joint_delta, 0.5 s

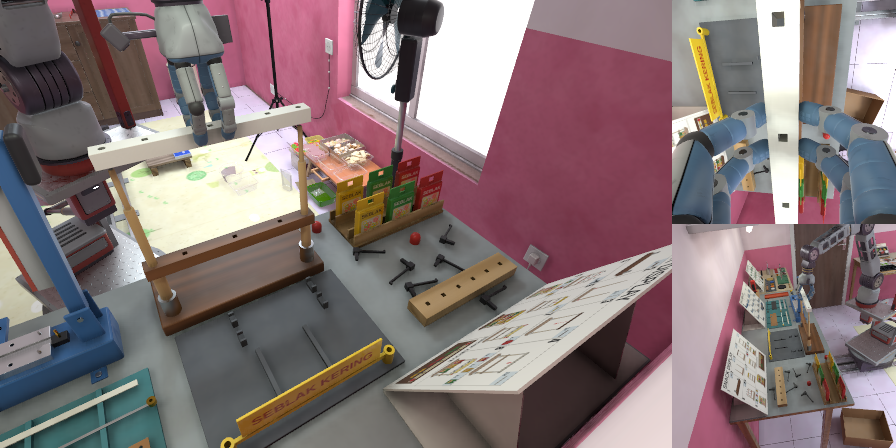R joints 2 22 86 -3 65 -153, 874 -38 347, 12 -6 -99, -88 46 -13, 20, tips 19 -18 146, 18 18 146, -18 18 146, -18 -18 146. Torso joints 415. Base. Camera 1274 -348 572, -41 65 -64, 85 53 1

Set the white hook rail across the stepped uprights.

R503513500508501495485t500517493i500474488m500476489r500524489 B500500500
